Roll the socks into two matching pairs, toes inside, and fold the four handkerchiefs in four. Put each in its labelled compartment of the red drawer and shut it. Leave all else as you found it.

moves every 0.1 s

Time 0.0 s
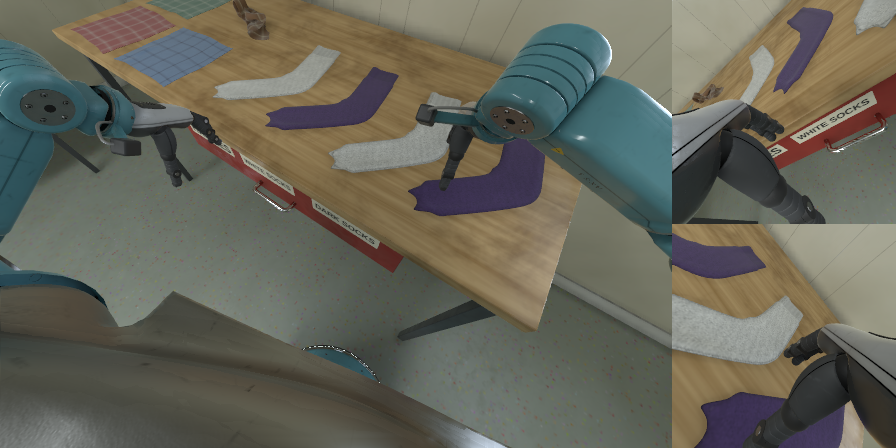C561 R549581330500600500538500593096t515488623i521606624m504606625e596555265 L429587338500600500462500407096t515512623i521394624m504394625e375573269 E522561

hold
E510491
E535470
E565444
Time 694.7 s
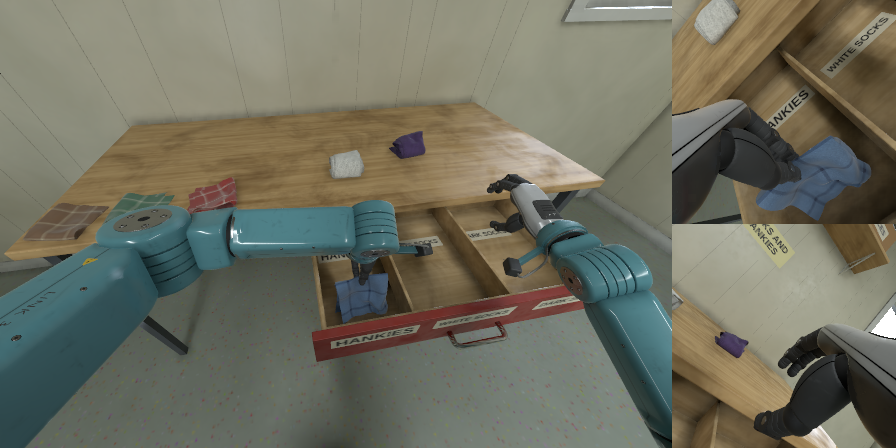C545 R584586351501570571500429570059t515510624i521584625m504584625e603599236 L511615327503598479516479404000t514463625i521450626m506448626e441559301 E500545

L497503514498500499500
L498504514
L498506514499500500500
L498507514499500500500
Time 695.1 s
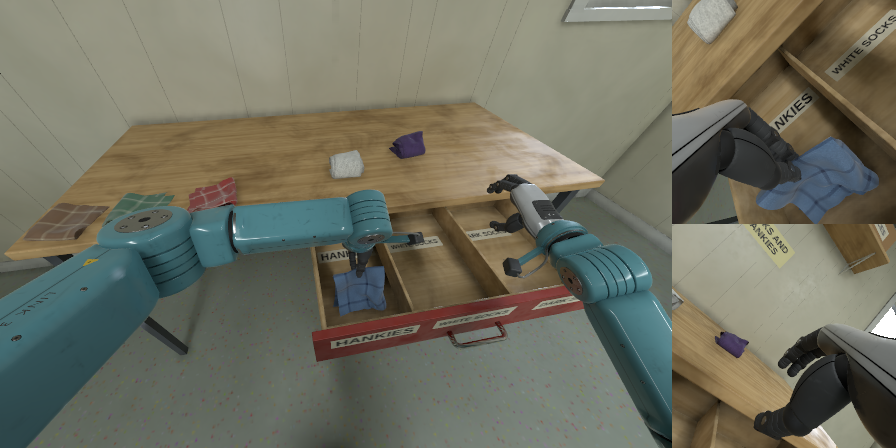C545 R584586351501570571500429570059t515510624i521584625m504584625e603599236 L510617333504597477516477404000t514463625i521450626m506448626e441560300 E500545

L497507513499500500500
L498507513
L498508513499500499500
L498508513
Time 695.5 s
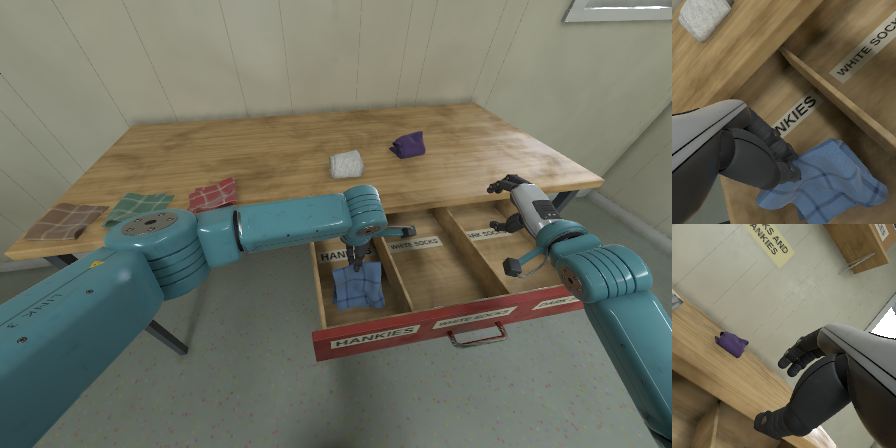C545 R584586351501570571500429570059t515510624i521584625m504584625e603599236 L509620339504597475516475405000t514463625i521450626m506448626e443561300 E500545

L497509512501500500500
L498509511
L498509510502500501500
L498509509503500501500
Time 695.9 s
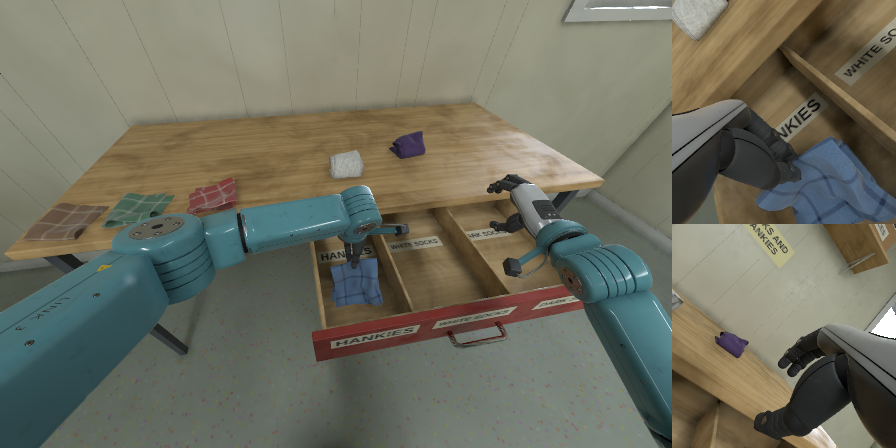C545 R584586351501570571500429570059t515510624i521584625m504584625e603599236 L508624344504597476516476404000t514463625i521450626m506448626e444562299 E500545

L498510509503500500500
L499510509502500500500
L499510508502500500500
L499509507503500500500
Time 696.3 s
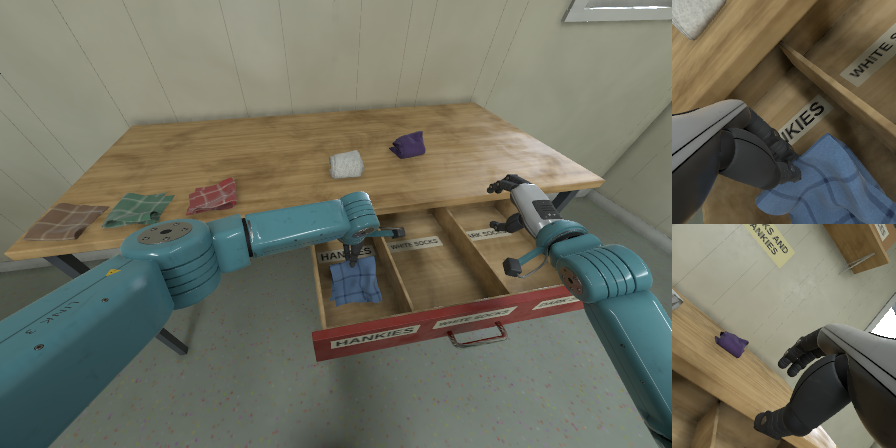C545 R584586351501570571500429570059t515510624i521584625m504584625e603599236 L508628347503598479516479404000t514463625i521450626m506448626e446564299 E500545

L499509506503500500500
L499509505503500501500
L499509505503500501500
L499509505503500500500e503501500
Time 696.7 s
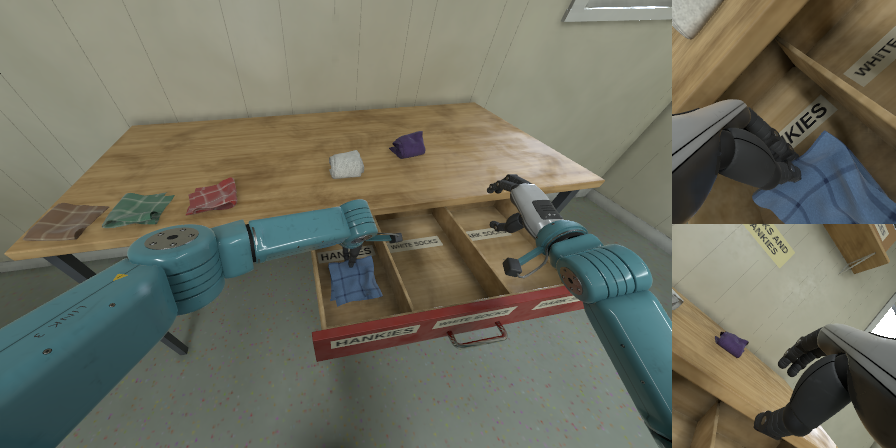C545 R584586351501570571500429570059t515510624i521584625m504584625e603599236 L507632350502599484516484403000t514463625i521450626m506448626e447566298 E500545

L499509504502500500500
L499507504502500500500
L500505502
hold
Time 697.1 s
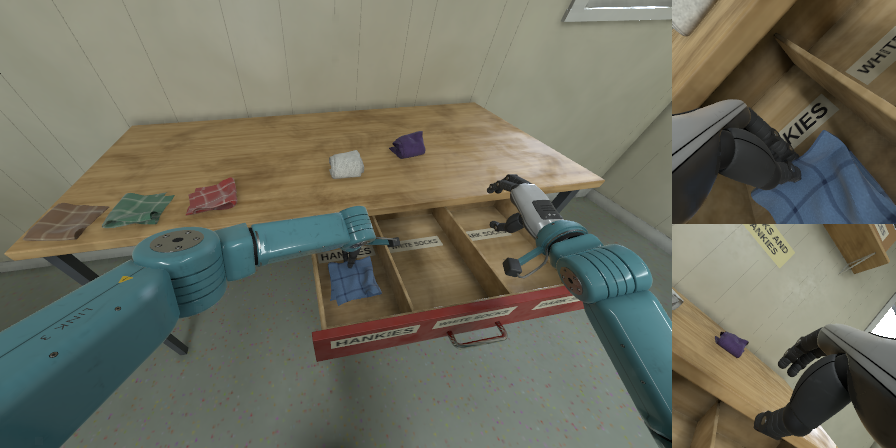C545 R584586351501570571500429570059t515510624i521584625m504584625e603599236 L507635352502599486516486402000t514463625i521450626m506448626e448566297 E500545

L500500500
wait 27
Lt506461480i497524487m499513493
L500500501501500501500t504474490i498514494m499508496
Lt502495498i500496500m498496499
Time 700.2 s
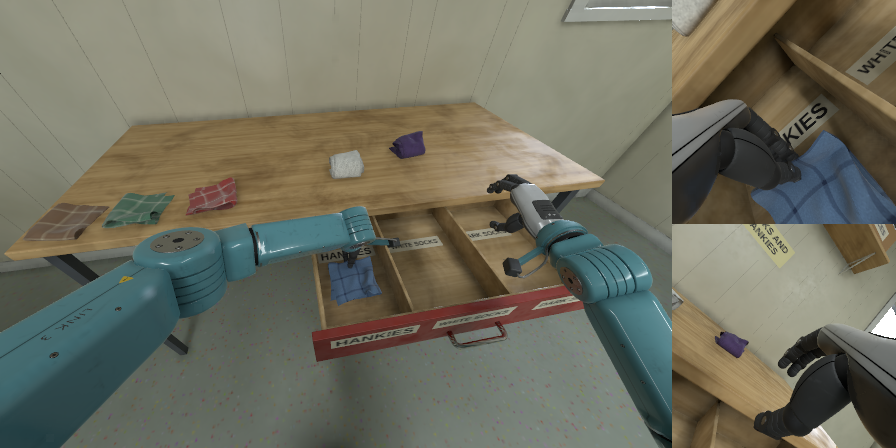C545 R584586351501570571500429570059t515510624i521584625m504584625e603599236 L507635352502599487516487402000t513463625i520449626m506448626e448566297 E500545

L500500501501500500500t502497499i501497499m498499499
Lt503502499i503489500m499493499
L500500501501500500500t502500499i502496499m500497500
L500500501t501506499i501492499m500492500
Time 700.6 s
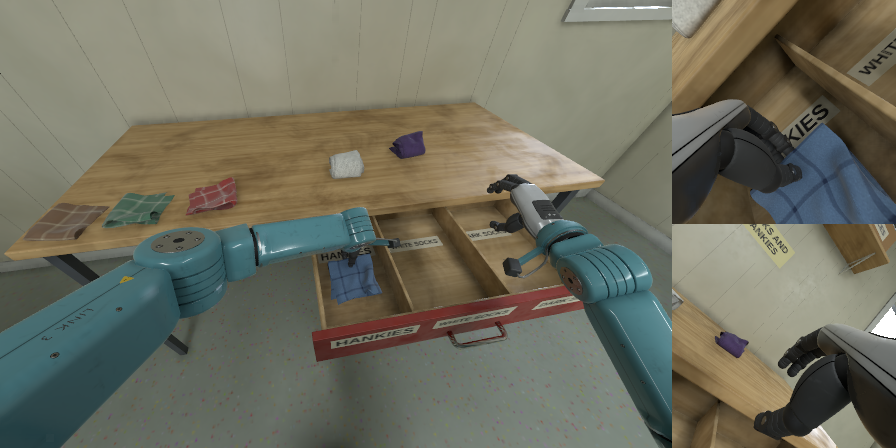C545 R584586351501570571500429570059t515510624i521584625m504584625e603599236 L507635352502599488516488402007t515463624i522441625m504442625e448566297 E500545

L500500501501500500500t500503500i500499500m500497500
L499500501t500508500i499494500m500493500
L499500501501500500500t500509500i499492500m500492500
L500497501503500501500t500508500i499493500
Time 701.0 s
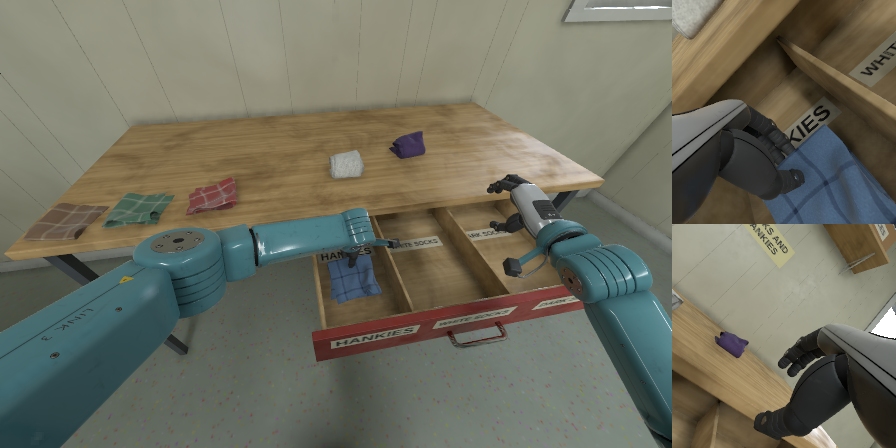C545 R584586351501570571500429570059t515510624i521584625m504584625e603599236 L507635353502599489516489402021t515471624i521435625m504435625e448566297 E500545

L500494501504500501500
L500492501505500501500e496503500
L500492501505500501500e496505499
L500493500504500501500
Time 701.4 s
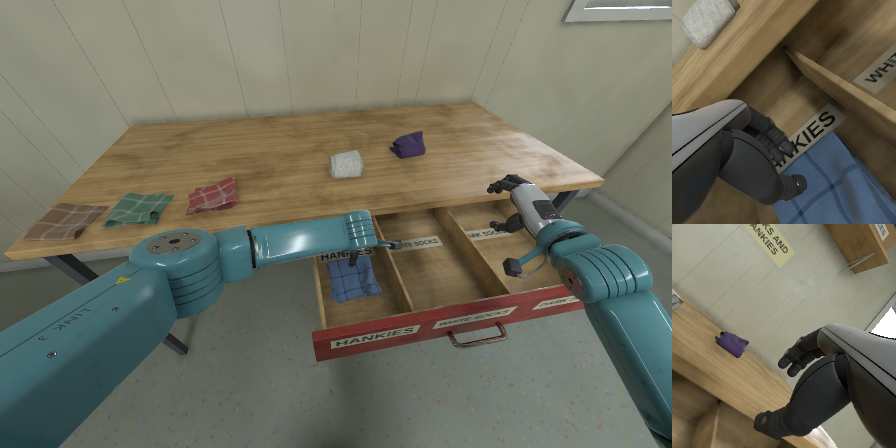C545 R584586351501570571500429570059t515510624i521584625m504584625e603599236 L507632353500600496516496401029t515475624i521431625m504431625e446567297 E500545

L500492500504500501500
L501490494505500501500
L502487488506500501500
L502483486507500501500
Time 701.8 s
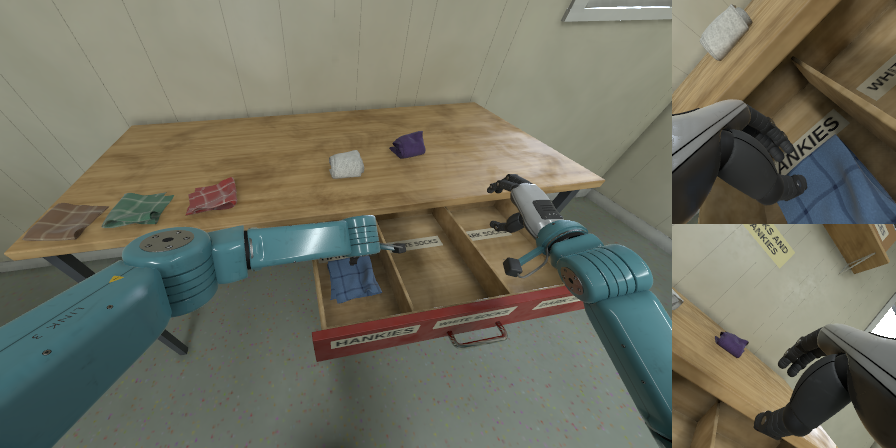C545 R584586351501570571500429570059t515510624i521584625m504584625e603599236 L507627351499600504516504401030t515475624i521431625m504431625e444566298 E500545

L502480487507500501500
L501477489505500501500
L500474492503500501500
L500471495
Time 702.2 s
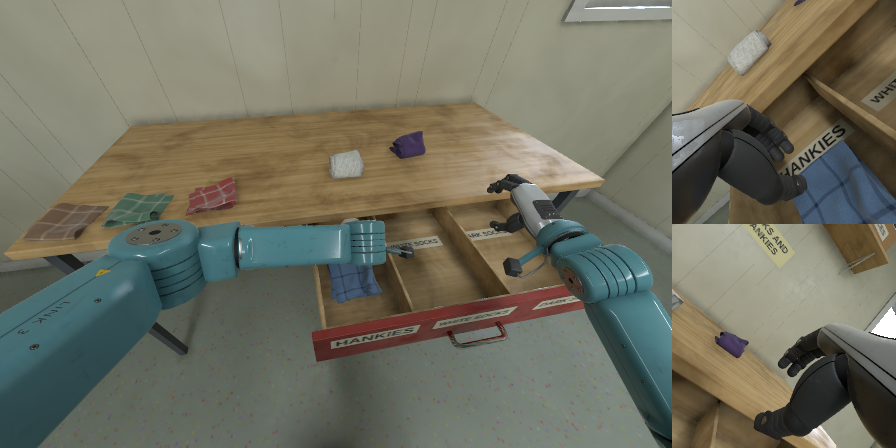C545 R584586351501570571500429570059t515510624i521584625m504584625e603599236 L507617347498599512516512402030t515475624i521431625m504431625e441564299 E500545

L499470495501500501500t500501500i500499500m500499500e497483505
L497470496e495482505
L495471498t500503500i500497500m500498500e493486504
L491474499e490487504
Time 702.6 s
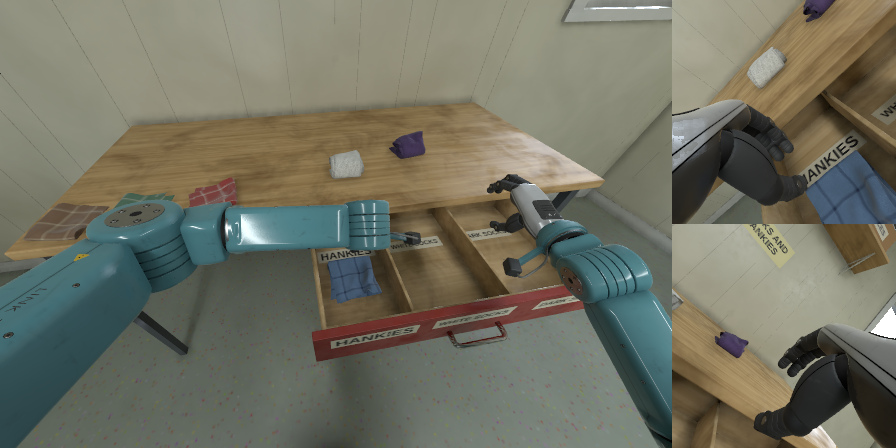C545 R584586351501570571500429570059t515510624i521584625m504584625e603599236 L506605345498599513516513402032t515476624i521430625m504430625e439557301 E500545

L487476500499500500500t500503500i500497500m500497500
L484477501498500500500
L483480501t500503500i500498500m500497500
L483483502499500500500
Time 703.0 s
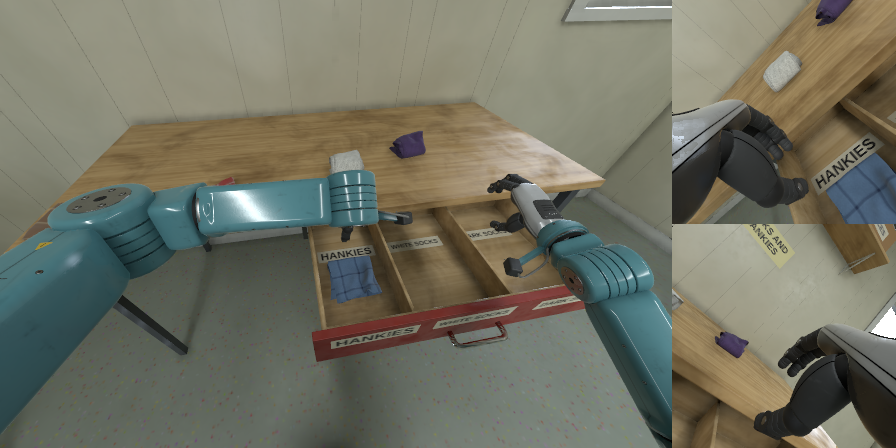C545 R584586351501570571500429570059t515510624i521584625m504584625e603599236 L500595345498599512516512402038t515479624i521427625m504426625e432552302 E500545

L484486502499499500500
L490492501
L497498500499500500500
hold
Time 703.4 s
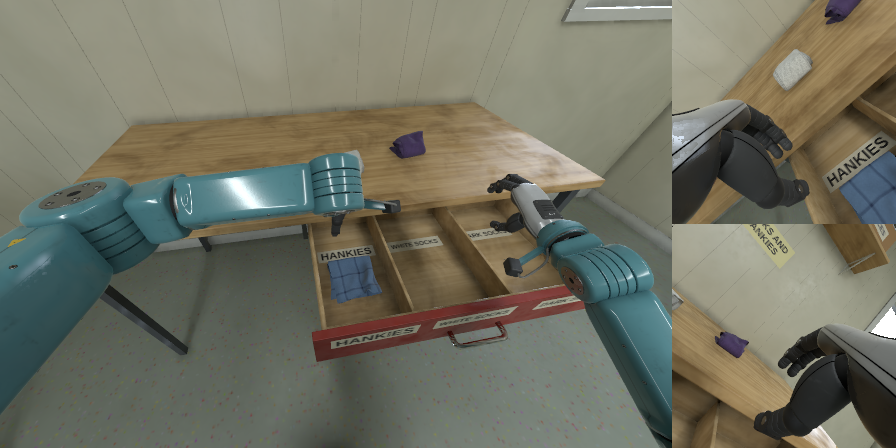C545 R584586351501570571500429570059t515510624i521584625m504584625e603599236 L495591346498599510517511402040t515481624i521426625m504425625e428551302 E500545

hold
L490495504
L479491507499499499500
L471489509498498499500e477491497
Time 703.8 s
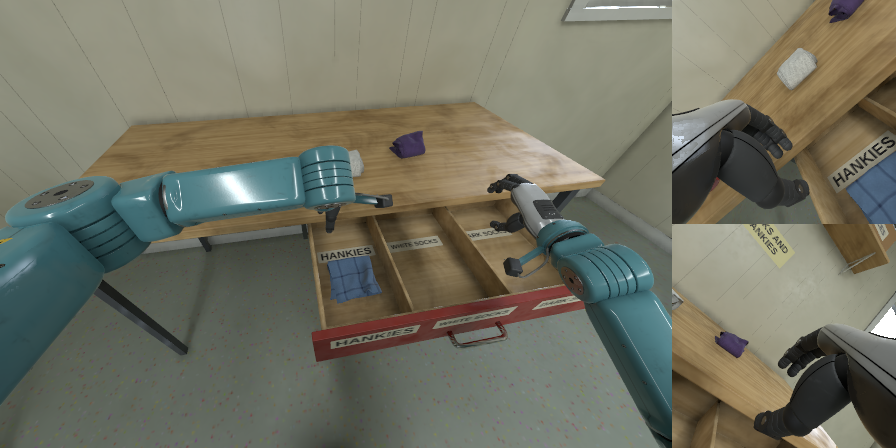C545 R584586351501570571500429570059t515510624i521584625m504584625e603599236 L491589347499600510517510402040t515481624i521426625m504425625e424550302 E500545

L468489510497497500500
L466488511497497500500
L464489512497497499500
L461490512498498499500
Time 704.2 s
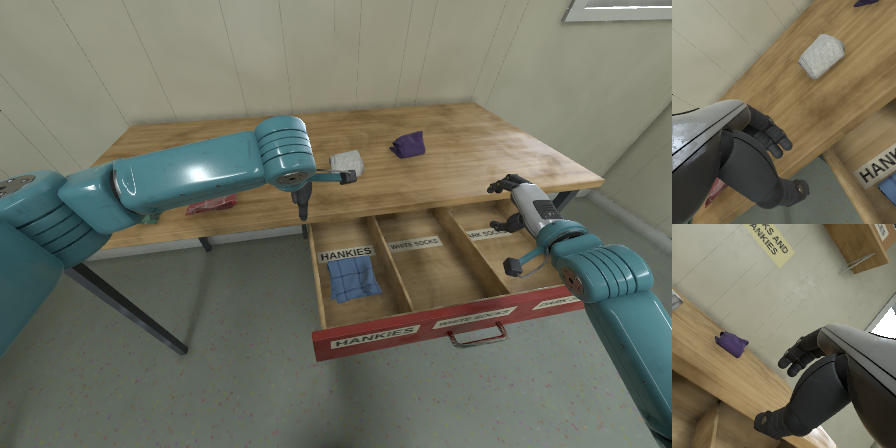C545 R584586351501570571500429570059t515510624i521584625m504584625e603599236 L477584352499600505521505402040t515481624i521426625m504425625e414547300 E500545

L459491512498497500500
L458493513497497500500e474493490
L458495513497497499500t500501500i500499500m500499500e475493489
L457497513497497499500e476496488
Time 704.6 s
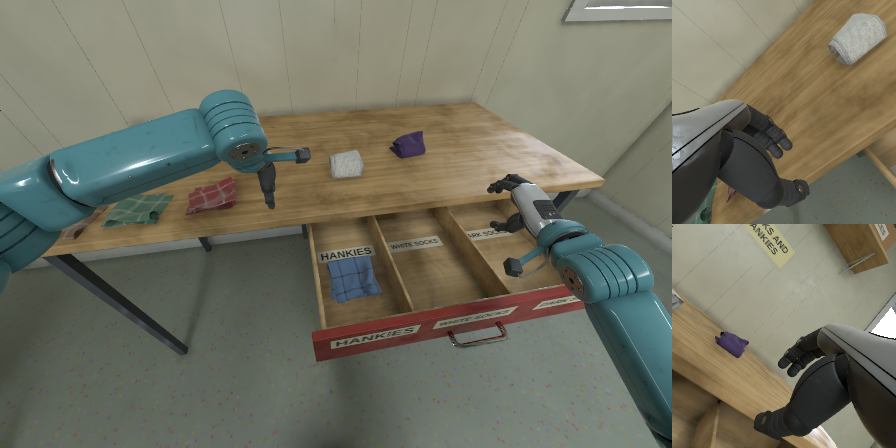C545 R584586351500570571500429570059t515510624i521584625m504584625e603599235 L459581357500600501525501403041t515481624i521426625m504425625e403544295 E500545

L456499513497497499500t500503500i500497500m500497500e479498488
L457501512498497500500t500503500i500497500
L458502511498497500500i500497500
L460503511498498499500t500504500i500496500m500497500
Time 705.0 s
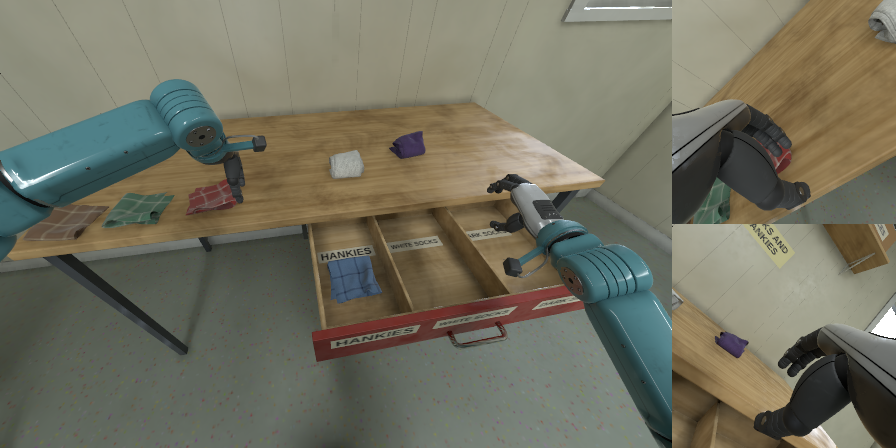C545 R584586351501570571500429570059t515510624i521584625m504584625e603599236 L441582362501600498529498404046t515484624i521423625m504422625e394544290 E500545

L461504511498498499500t500503500i500498500
L463504510498498500500t500505500i500496500m500496500
L466505509498498500500t500502500i500498500
L469506508499498500500t500504500i500496500m501496500
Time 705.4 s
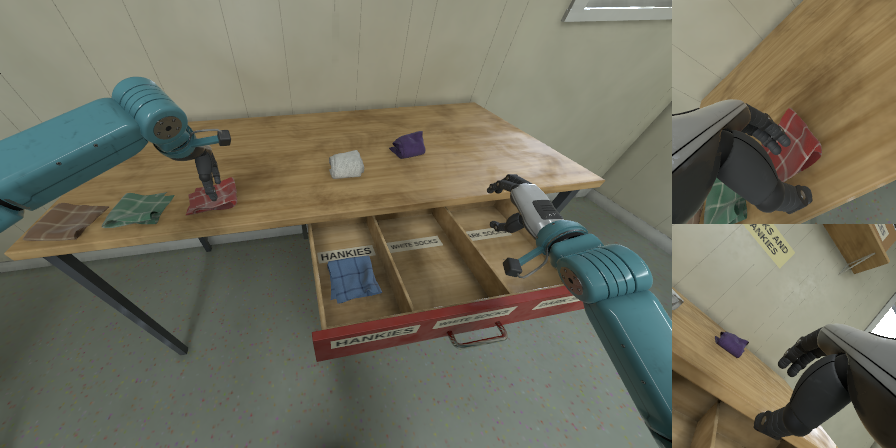C545 R584586351501570571500429570059t515510624i521584625m504584625e603599236 L425583367502600494532494405055t515488624i521419625m504418625e390545287 E500545

L474506507499498499500e494499495
L484503504m500498500
hold
L500500500
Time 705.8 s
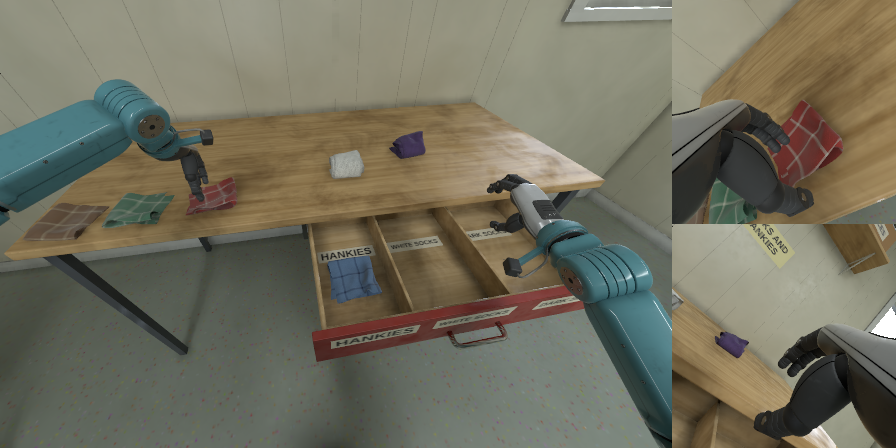C545 R584586351501570571500429570059t515510624i521584625m504584625e603599236 L418585369503600493533493406060t514490624i521416625m504416625e388545286 E500545

hold
hold
hold
L501500500
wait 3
L501507501500501500500
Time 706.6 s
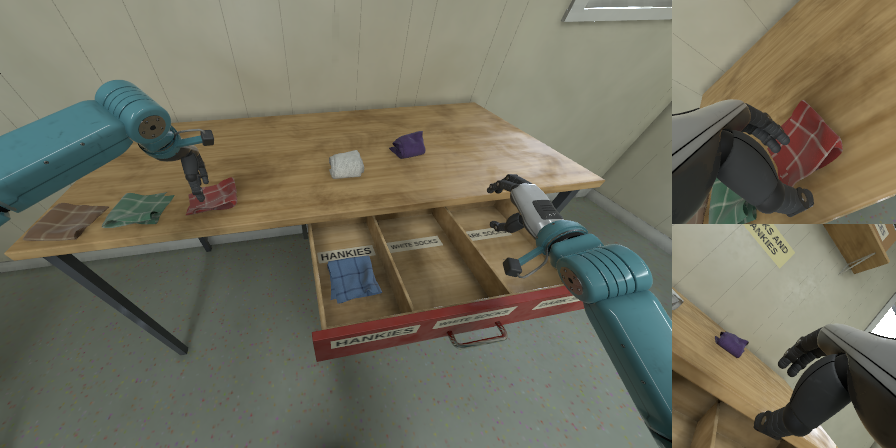C545 R584586351501570571500429570059t515510624i521584625m504584625e603599236 L418585369503600493533493406060t514491624i521416625m504416625e388545286 E500545

L502514502499502500500
L501519502499502500500
L501520501499502500500
L500519500
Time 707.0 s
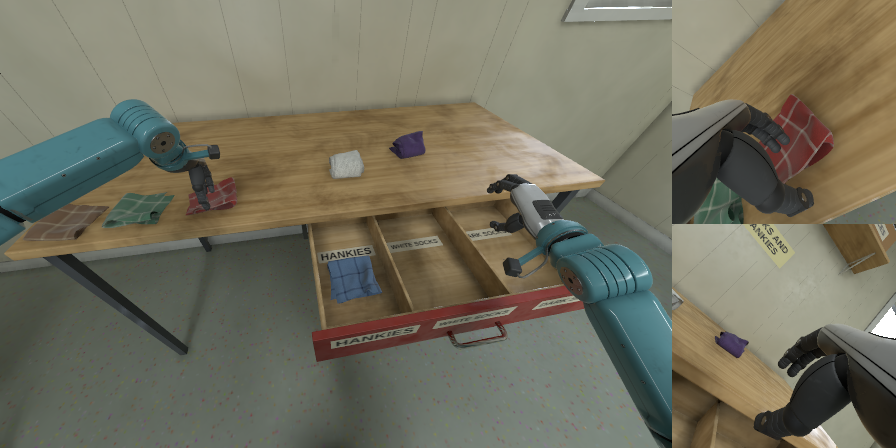C545 R584586351501570571500429570059t515510624i521584625m504584625e603599236 L419593369502600492530491405060t514491624i521416625m504416625e389548286 E500545

L500517500
L500514500
L500511500
L500509500
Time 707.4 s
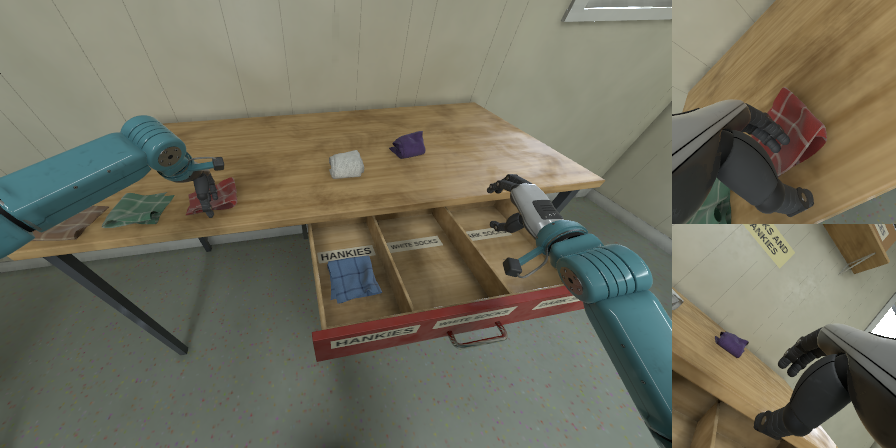C545 R584586351501570571500429570059t515510624i521584625m504584625e603599236 L419599369502600492530491405060t514491624i521416625m504416625e389551286 E500545

L500509500
L500509500
L500508500
hold
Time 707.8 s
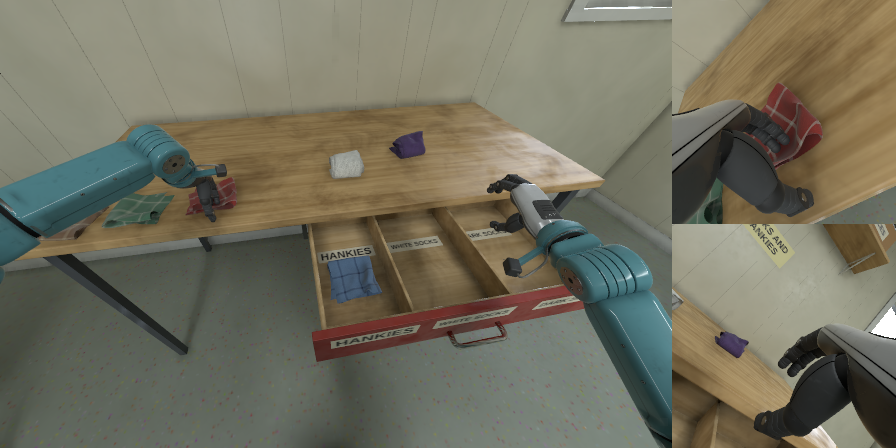C545 R584586351501570571500429570059t515510624i521584625m504584625e603599236 L419602369502600492530491405060t514491624i521416625m504416625e389552286 E500545

L500502499
L500502495501500500500
L501502491502500500500
L502502488
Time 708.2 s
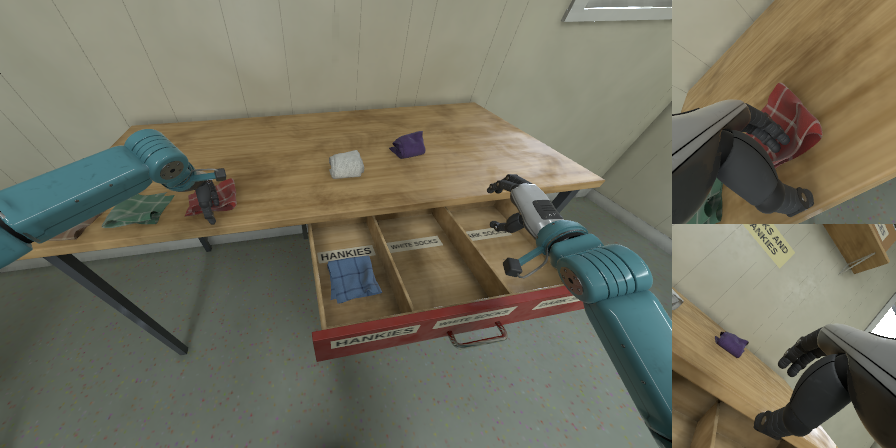C545 R584586351501570571500429570059t515510624i521584625m504584625e603599236 L419602367502600494530494405060t514491624i521416625m504415625e387553284 E500545

L503502488501500501500e491498492
L502502488502500501500m501500500
L502502488502500501500t501499500m501501500
L502503489504500502500i500501500m501502500
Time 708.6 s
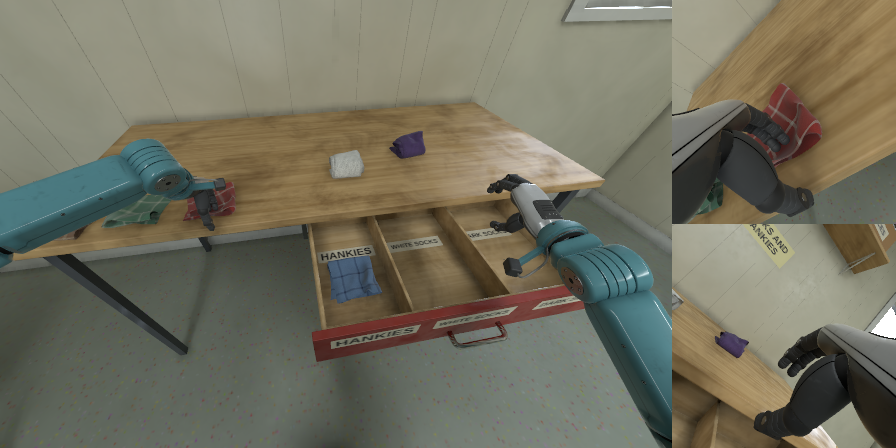C545 R584586351501570571500429570059t515510624i521584625m504584625e603599236 L420602362500600498530498405060t515490624i521416625m505415625e384552281 E500545

L502504490507500503500i500502500m500503500
L501505490510500503500t500495500i500503500m500501500
L501505490511500503500t500498500i500502500m499502500
L502505490512500503500t500496500i500503500
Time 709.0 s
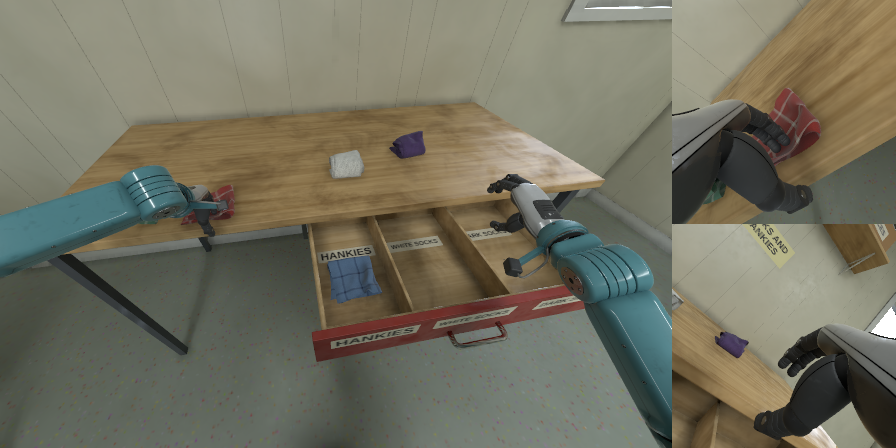C545 R584586351501570571500429570059t515510624i521584625m504584625e603599236 L420604359496599513530514406055t515487624i521418625m504417625e380554276 E500545

L502506491512500504500t500492500i500505500m500503500
L502506491512500504500t500499500i500501500m500500501
L502506491513500504500i500501500m500502500
L502506491513500505500m500503500
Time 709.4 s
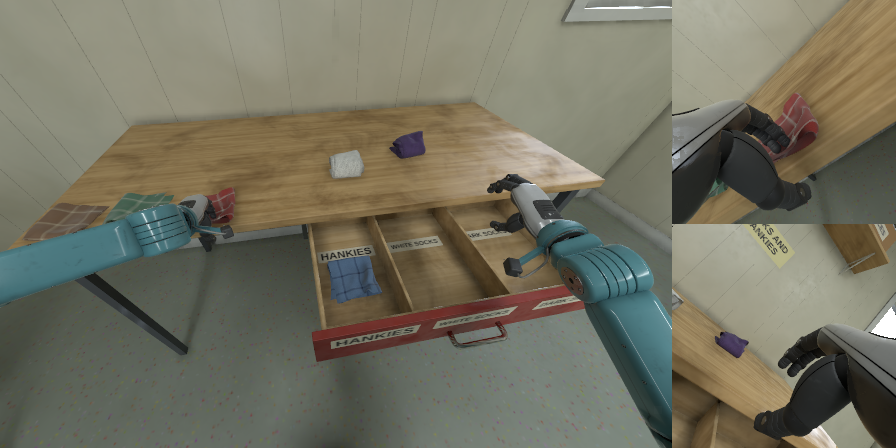C545 R584586351501570571500429570059t515510624i521584625m504584625e603599236 L421606356490594532529534410052t515485624i521420625m504417625e377558271 E500545

L501506491514500505500t500501500i500501500
L501506491514500505500t500498500i500502500m500501500
L501506492514500504500t500492500i500505500m500502500e499509494
L502506493514500504500t500500501i500501500m500501500
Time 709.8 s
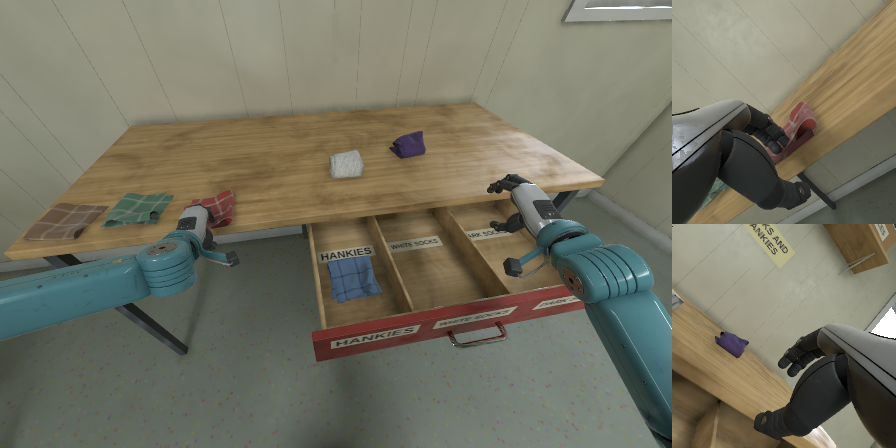C545 R584586351501570571500429570059t515510624i521584625m504584625e603599236 L421607353484585551526553419047t515482624i521421625m504419625e376562268 E500545

L501506492515500505500t500494500i500505500m500503500
L502506492515500505500t500502500i500502500m500504500
L502505493515500505500i500503500m500503500
L501505493515500505500t500502500m500503500
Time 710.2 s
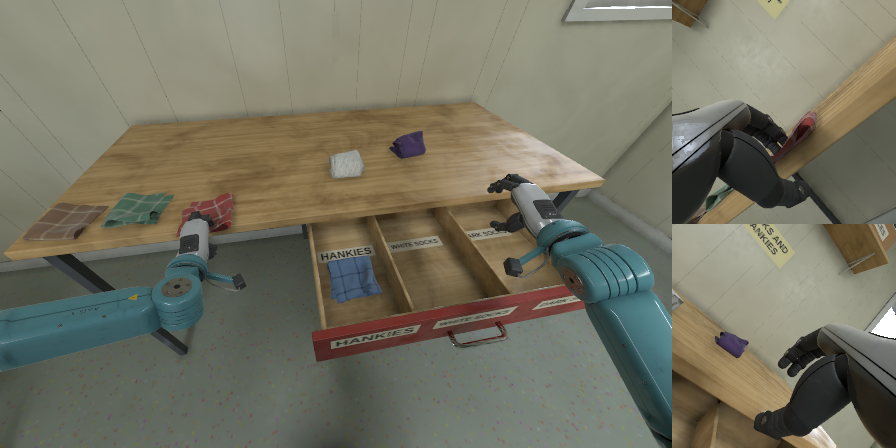C545 R584586351501570571500429570059t515510624i521584625m504584625e603599236 L422608350479570568521571433046t515483624i521422625m504422625e377568266 E500545

L501505494514500505500
L501503496509500503500i500502500m500502500
Li500502500m500502500
L500501500i500502500
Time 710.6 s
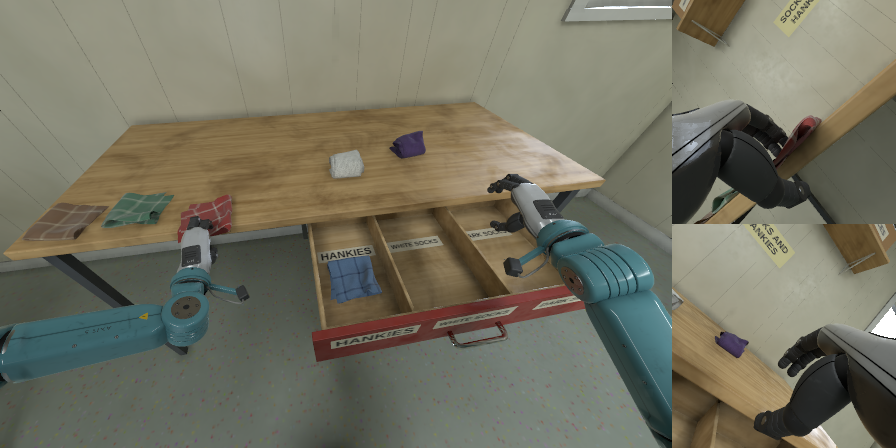C545 R584586351501570571500429570059t515510624i521584625m504584625e603599236 L422609349476562575519579441044t515483624i521424626m504424625e378572265 E500545

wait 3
L500499501t500498500i500504500m500503500
L500497502t500495499i500504499m500502499
L499496502t501483497i500511498m500506498
L499497502t500496500i500504500m500505500
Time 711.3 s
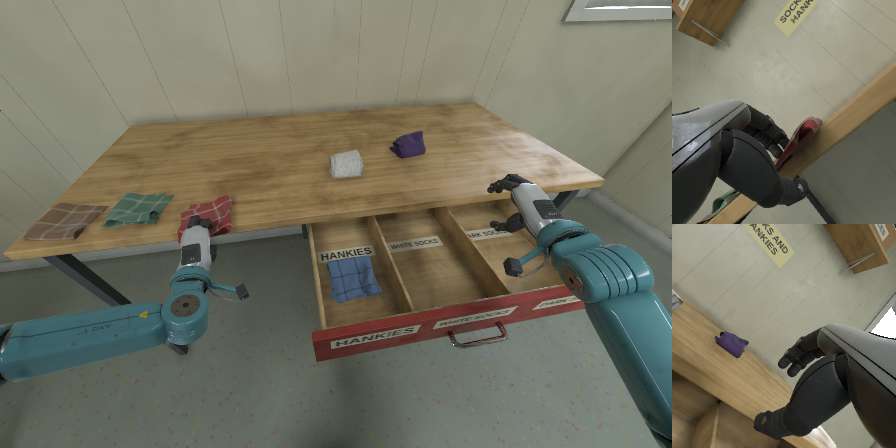C545 R584586351501570571500429570059t515510624i521584625m504584625e603599236 L422608349476562575519578441034t515477624i521428625m504427625e378571265 E500545

L499497502t500499501i500503501
L500498502t499501501i500502501m500503501
L500497502t500499500i500502500m500501500
L499497502t501488497i500508498m500504499
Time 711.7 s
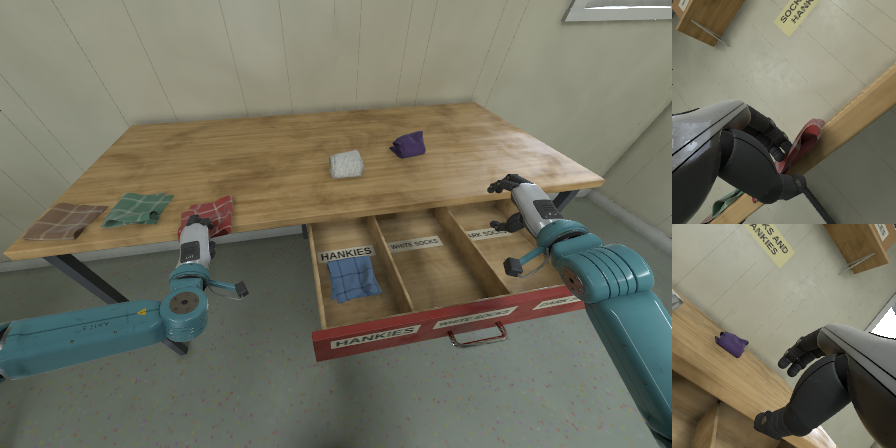C545 R584586351501570571500429570059t515510624i521584625m504584625e603599236 L421607350476562575519578441027t515474624i521432625m504431625e378571265 E500545

L499498502t500499500i500502500m500502500
L499498502t500498501i500503500m500504500
L500498502i500502501m500504501
L500498502t500498500i500504500m500505500
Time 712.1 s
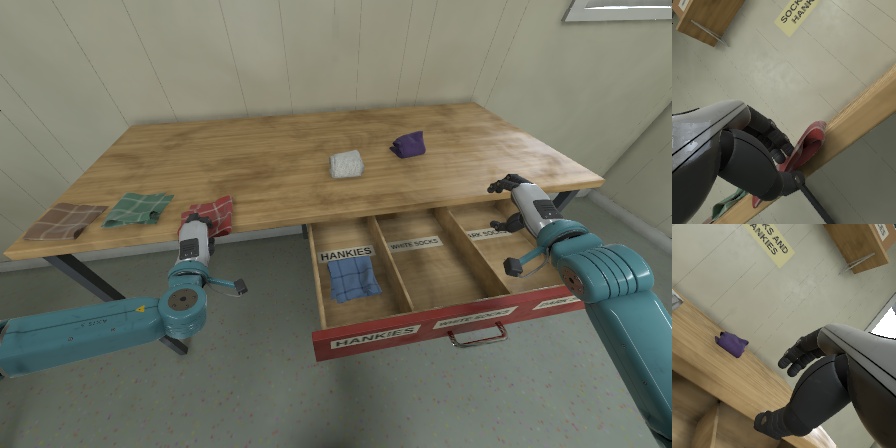C545 R584586351501570571500429570059t515510624i521584625m504584625e603599236 L421606351476562575519579441020t515470624i521437625m504435625e378571265 E500545

L500498501t500496500i500504500m500505500e500496502
L499497501t500496500i500505500m500505500
L499497502t500496500i500504500m500505500
L499498502t500496500i500505500m500505500
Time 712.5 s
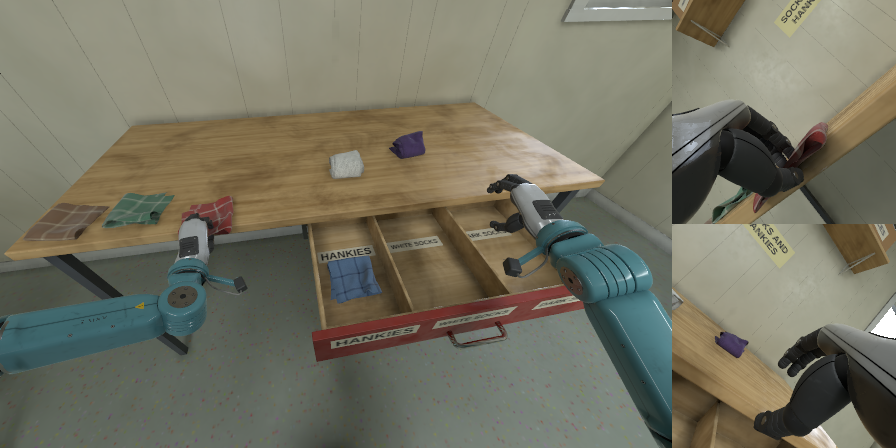C545 R584586351501570571500429570059t515510624i521584625m504584625e603599236 L421605352476562575519578441010t515466624i521442625m504441625e378570266 E500545

Lt500496500i500505500m500505500
Lt500496500i500505500m500505500
Lt500495500i500506500m500506500
Lt500495500i500506499m500506499
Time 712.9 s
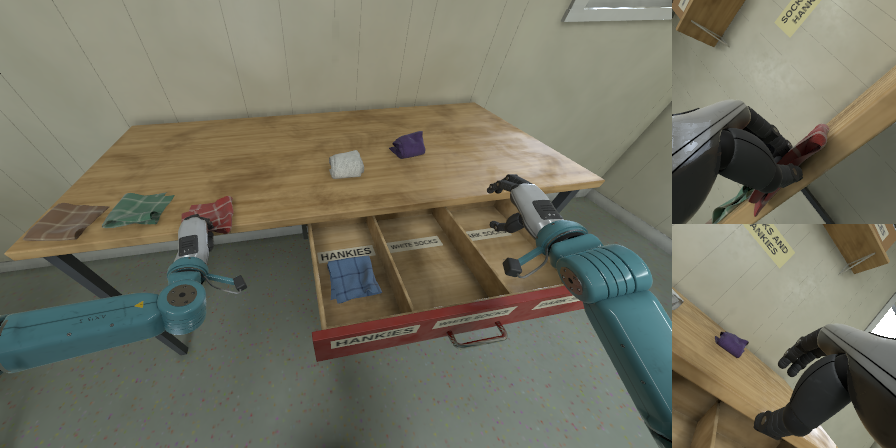C545 R584586351501570571500429570059t515510624i521584625m504584625e603599236 L421605352476562575519579441003t515464625i521446626m504446626e378569266 E500545

Lt500493499i500507498m500507499
Lt501490497i499508497m500504498
Lt502474490i498515494m501509496
Lt505460481i497523488m501513493
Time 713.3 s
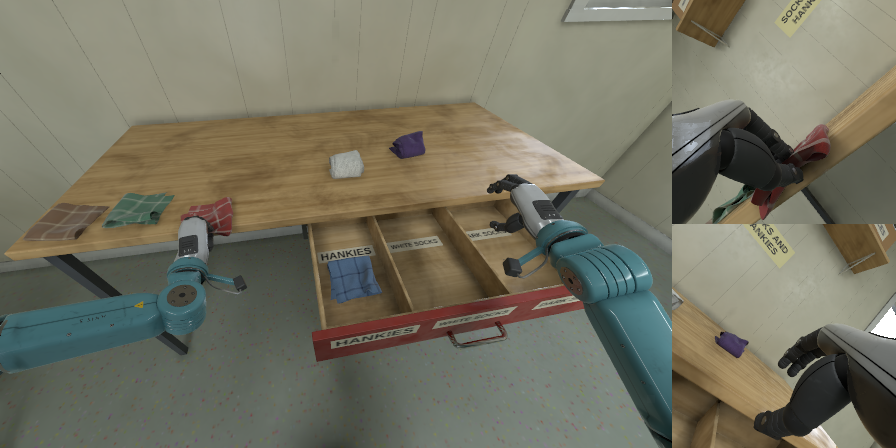C545 R584586351501570571500429570059t515510624i521584625m504584625e603599236 L421605352476562575519579441000t515465626i521451625m504450626e378569266 E500545

Lt506456477i497526485m501514492
hold
hold
L500500501m501514492
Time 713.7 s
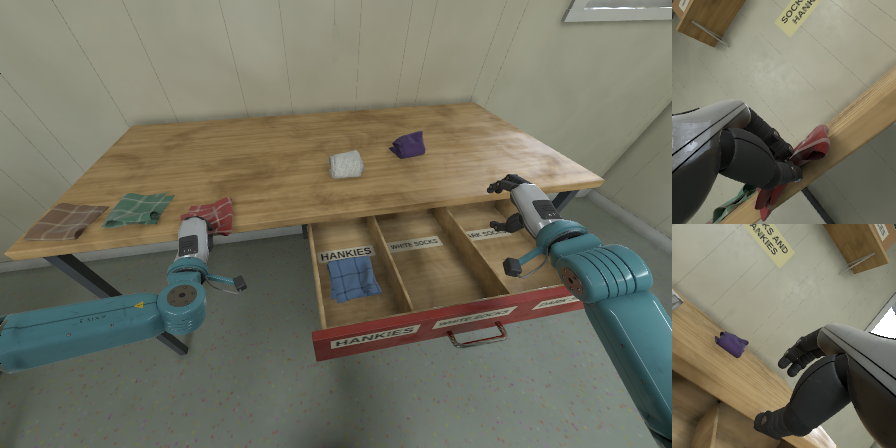C545 R584586351501570571500429570059t515510624i521584625m504584625e603599236 L421605352476562575519579441000t515463625i521450626m504450626e378569266 E500545

L499494502499500500500
L499486504498500500500
L499481504497500499500
L499480504497501499500
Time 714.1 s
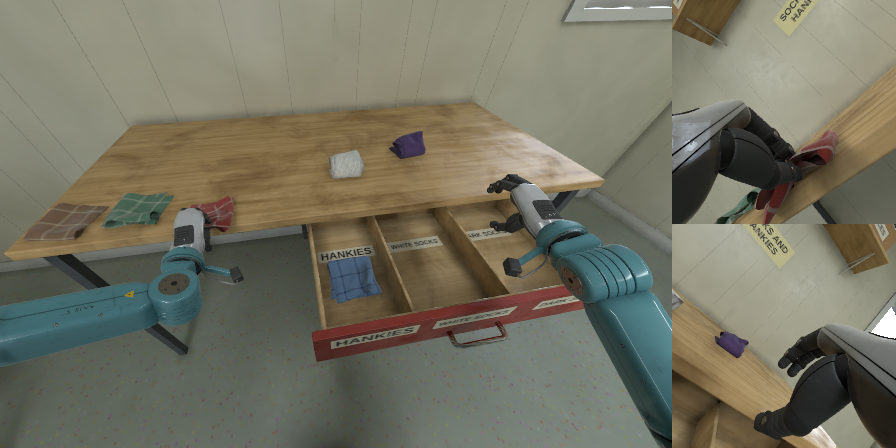C545 R584586351501570571500429570059t515510624i521584625m504584625e603599236 L420599353477564573519576439000t515463625i521450626m504450626e377567266 E500545

L499479505496501498500
L499478506495500498500
L499476508493500498500
L499477510492501498500e496481505
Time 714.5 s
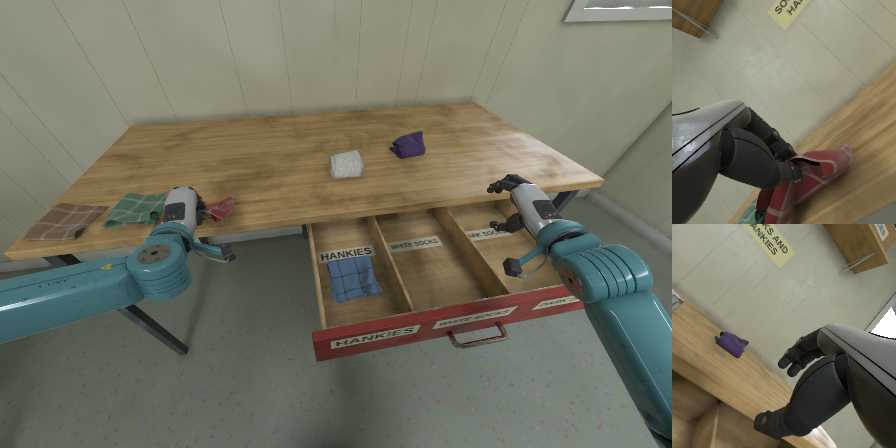C545 R584586351501570571500429570059t515510624i521584625m504584625e603599236 L420590356479571567521570432000t515463625i521450626m504450626e375562266 E500545

L499477511491502497500
L500477512491502497500
L501478511491502497500
L503479509491501497500
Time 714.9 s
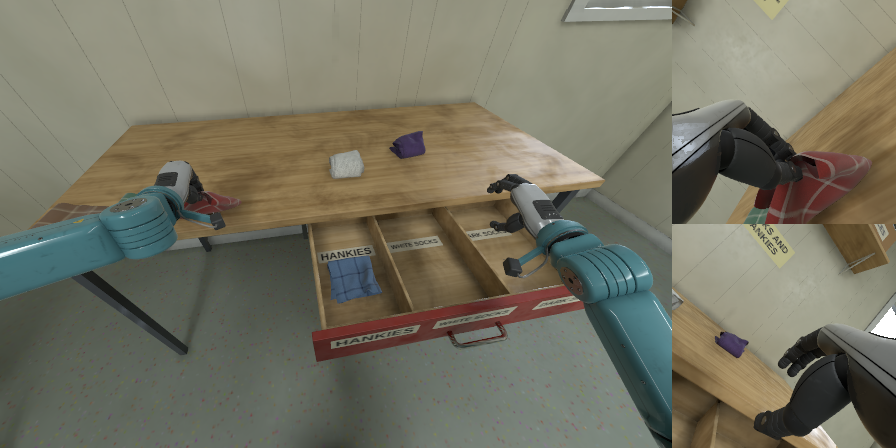C545 R584586351501570571500429570059t515510624i521584625m504584625e603599236 L420581360484580558522560423000t515464625i521450626m504450626e374554269 E500545

L505481506491501497500
L506483504491501498500
L507484504491501498500
L507485504491501497500
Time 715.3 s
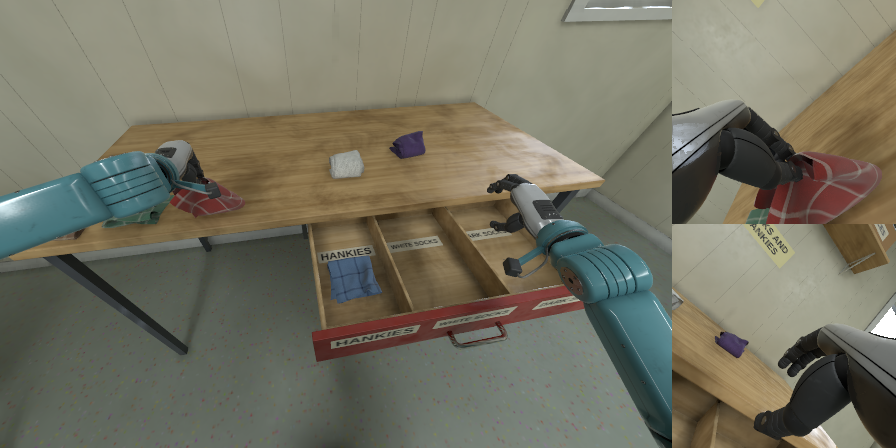C545 R584586351501570571500429570059t515510624i521584625m504584625e603599236 L423574362487588546523548415000t515464625i521450626m504450626e376550273 E500545

L508487504492501497500
L508489503492501498500
L508490502492501498500
L509491501493501498500
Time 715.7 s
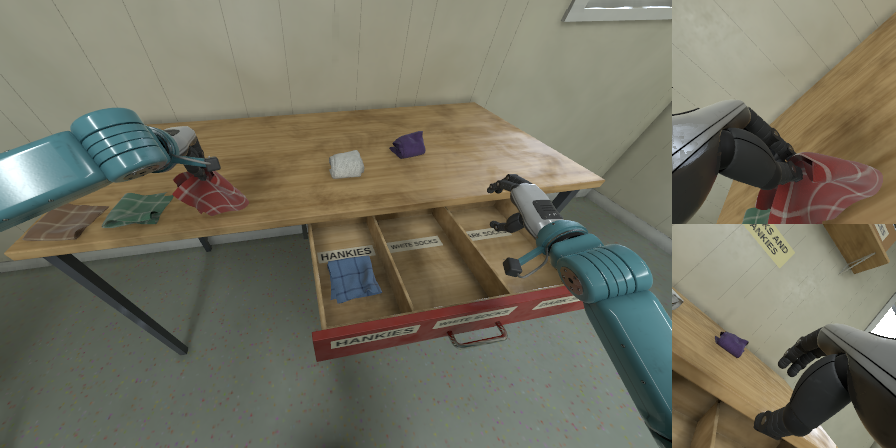C545 R584586351501570571500429570059t515510624i521584625m504584625e603599236 L427569362491593536523537410000t515464626i521450626m504450626e379546277 E500545

L509493501494501498500
L507494501495501499500e505491507
L504497500
L502498500499500500500
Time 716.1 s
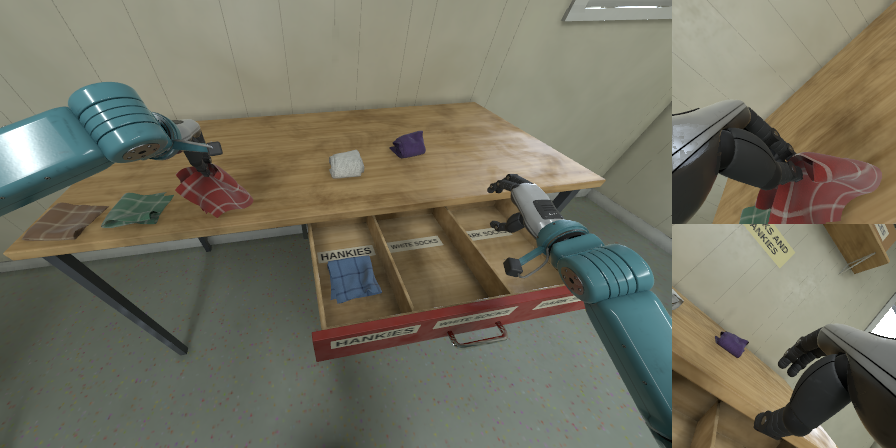C545 R584586351501570571500429570059t515510624i521584625m504584625e603599235 L429567362492595530522531408000t515464626i521450626m504450626e381543280 E500545

L500500500
hold
hold
hold
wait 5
